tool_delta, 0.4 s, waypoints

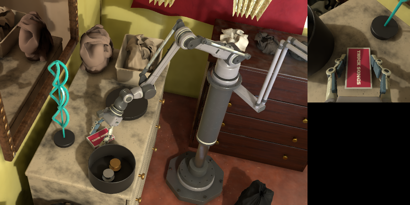R -118 1442 1142, -49 79 -38, -61 0 79, 68. Camera 1466, 7 72 69, 100 -9 0

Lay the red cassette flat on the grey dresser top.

R499500501500500500519
